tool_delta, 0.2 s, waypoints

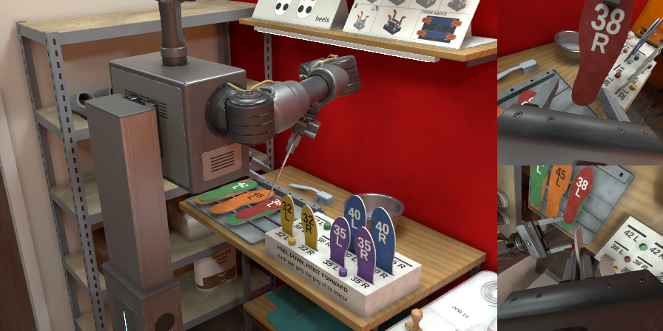R 117 670 1735, -38 92 10, 90 40 -19, 4. L 26 776 1771, 85 48 -20, -23 1 -97, 77. Base. Camera 1722, -1 39 92, 100 4 0

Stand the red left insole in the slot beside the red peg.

R476518490494497486496 L488490499506487490500 B500500500
